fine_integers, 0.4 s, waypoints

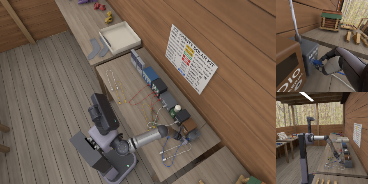R 561 -442 849, 64 -17 -75, -26 -97 0, 2, tips 13 29 103, 13 49 105, 6 38 53, -8 36 47. Base. Camera -48 -391 2340, 37 35 -86, 70 -71 1
56134,-44173,84889,28350,-3775,10696,173,1259,2925,10336,1322,4949,10494,570,3766,5262,-836,3595,4712,0,0,0

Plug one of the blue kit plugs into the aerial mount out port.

55883,-44154,84899,28344,-3733,10726,454,1189,2665,10363,1307,5187,10556,567,3771,5259,-832,3520,4778,-23,-64,-3
